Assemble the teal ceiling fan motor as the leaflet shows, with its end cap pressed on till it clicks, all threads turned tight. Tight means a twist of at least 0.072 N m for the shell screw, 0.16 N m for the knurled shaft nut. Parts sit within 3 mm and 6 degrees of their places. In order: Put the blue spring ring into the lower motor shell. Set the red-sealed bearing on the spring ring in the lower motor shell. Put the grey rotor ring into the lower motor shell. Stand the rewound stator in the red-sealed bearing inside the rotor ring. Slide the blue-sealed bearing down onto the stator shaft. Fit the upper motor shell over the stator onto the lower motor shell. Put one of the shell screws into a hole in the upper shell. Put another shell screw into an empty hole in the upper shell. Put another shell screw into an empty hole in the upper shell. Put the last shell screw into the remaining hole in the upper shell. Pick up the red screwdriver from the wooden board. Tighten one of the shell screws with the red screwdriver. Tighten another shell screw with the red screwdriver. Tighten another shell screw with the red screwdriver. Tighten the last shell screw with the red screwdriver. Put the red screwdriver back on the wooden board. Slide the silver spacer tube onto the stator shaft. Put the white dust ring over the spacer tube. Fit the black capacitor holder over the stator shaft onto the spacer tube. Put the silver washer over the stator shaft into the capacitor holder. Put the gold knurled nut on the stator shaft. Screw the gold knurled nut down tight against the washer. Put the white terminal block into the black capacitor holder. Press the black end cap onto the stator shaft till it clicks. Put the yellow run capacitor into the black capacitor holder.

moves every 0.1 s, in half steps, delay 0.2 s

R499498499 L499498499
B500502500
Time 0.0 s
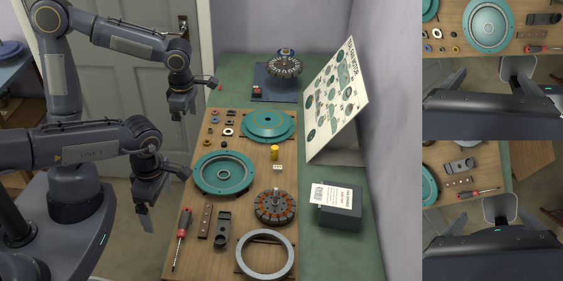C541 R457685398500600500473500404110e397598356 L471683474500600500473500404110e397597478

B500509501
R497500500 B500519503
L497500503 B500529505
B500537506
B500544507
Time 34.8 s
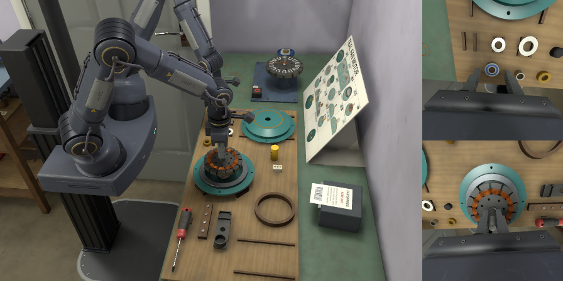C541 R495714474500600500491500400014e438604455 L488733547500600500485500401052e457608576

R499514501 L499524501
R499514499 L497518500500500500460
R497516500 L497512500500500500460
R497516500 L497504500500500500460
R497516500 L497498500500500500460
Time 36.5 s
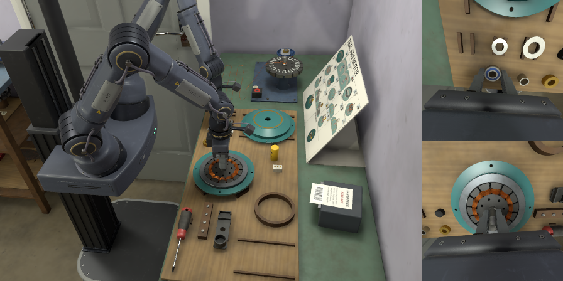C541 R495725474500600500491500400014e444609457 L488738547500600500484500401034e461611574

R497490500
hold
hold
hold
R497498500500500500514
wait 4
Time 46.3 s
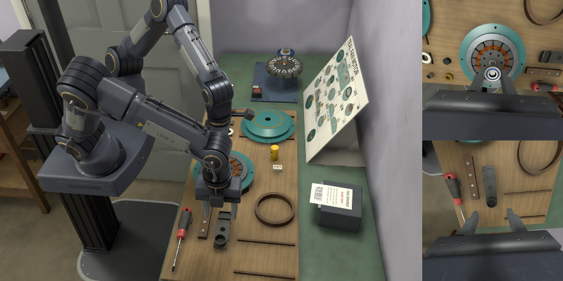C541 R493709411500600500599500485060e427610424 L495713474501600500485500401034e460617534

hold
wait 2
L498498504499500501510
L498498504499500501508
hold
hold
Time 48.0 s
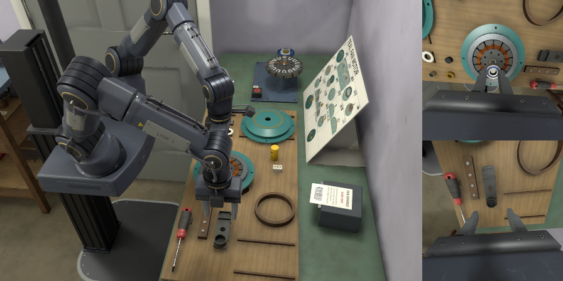C541 R493709411500600500599500485060e427610424 L495710474500600500485500401024e460616535

L499528501
L499534501
L498542504
L498544504
L498544504
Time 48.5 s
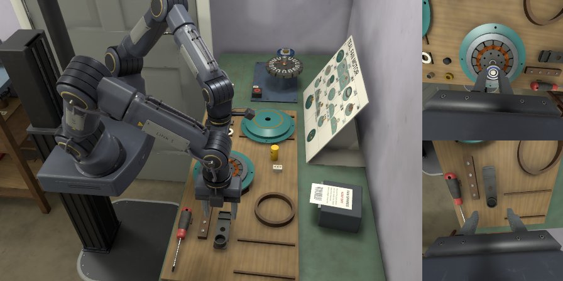C541 R493709411500600500599500485060e427610424 L495713474501600499485500401024e461617534

L497542503
L497540503
L497540503
L499540501
L499538501
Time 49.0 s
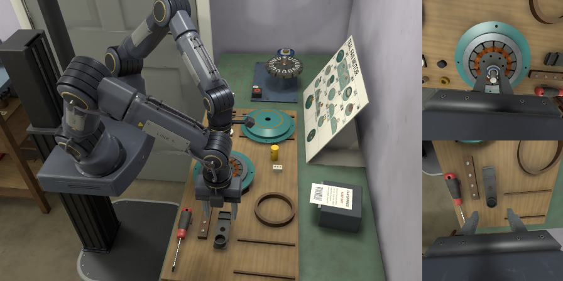C541 R493709411500600500599500485060e427610423 L495721474500600500485500401024e463620532

L499536501
L499534501
L499536501
hold
hold
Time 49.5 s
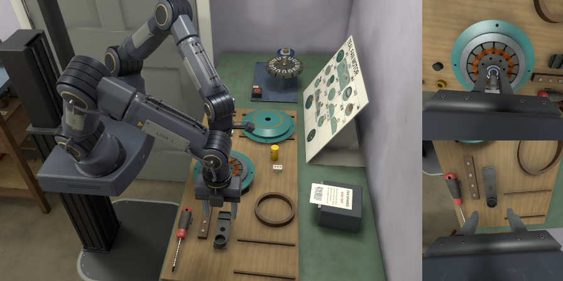C541 R493709411500600500599500485060e427610423 L495725474500600500485500401024e464622530

L497510503
L497480503
L499438501
R498494507 L500402506499502499536
R505498528 L507408524499510499500
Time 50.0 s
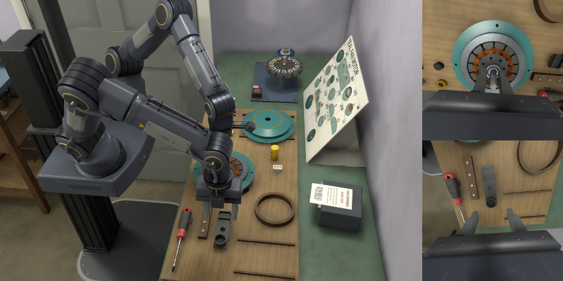C541 R493710410500600501599501485060e427610423 L495723474500600500485500401024e463621531

R517504553 L520434544500522500500
R529510580 L537478570500534500500
R537510597 L546508589500546500500
R540510606 L549524600500550500500
R540510606 L547526599500550500500
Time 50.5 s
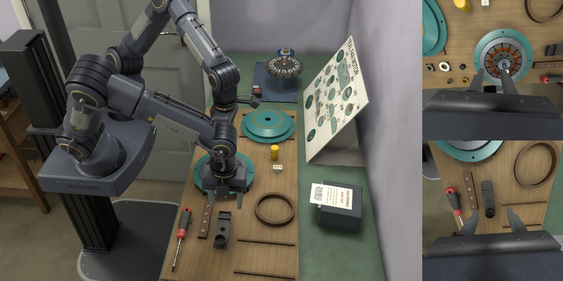C541 R498711423500600500599500485060e430610426 L501707484500600500467500406043e461614542

R539512604 L547524596500550500500
R539510604 L549524597501552499500
R540510606 L550524596501552499500
R539510604 L547524596500550500500
R539512604 L549526597500550500500e525528564
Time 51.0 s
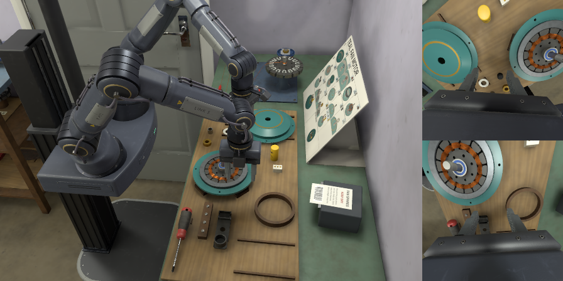C541 R509714450500600500599500485060e442613435 L514714510500600500428500431060e467616559

R540512606 L550526599500552500500
R540512606 L550526599500552500500
R539510604 L549524594500550500500
R539510604 L549524597501550499500
R539510604 L547524593501550499500
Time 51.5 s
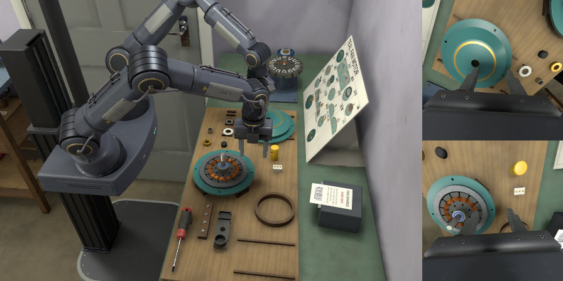C541 R520717477499600500599501485060e455620449 L528721535499600499404499470060e473622575

R539512601 L542522584500550500500
R539514604 L538520574500546500500
R533528587 L524524549500528500500
R524540568 L511528526501512499500
R515548539 L503520509
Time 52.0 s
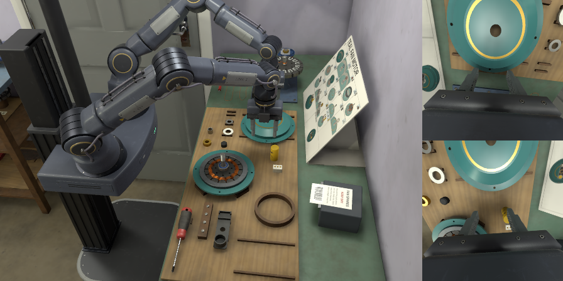C541 R531721505499600500599501485060e466631468 L540727557499600500401499512060e477631587

R505544514
R500528500 L499498499
hold
hold
hold
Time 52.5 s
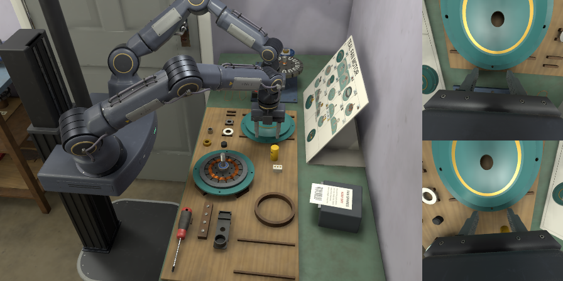C541 R534731512500600500599500485060e471642476 L541731560500600500401500515060e478634588

hold
hold
R496500496 L497498494
hold
R499498496
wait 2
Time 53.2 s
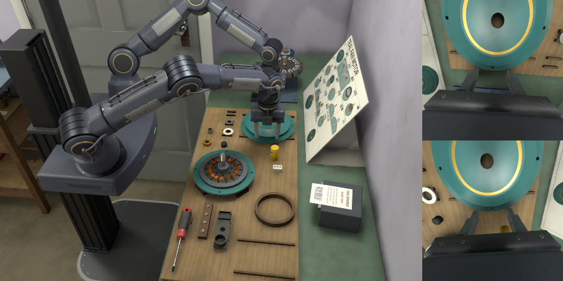C541 R534731512500600500599500485060e471642476 L541731559500600500401500515060e478634588

R494512500 L497510497
R494522503 L499522496
R497524506 L497524491
R500516508 L497516489
R498508513 L496506484
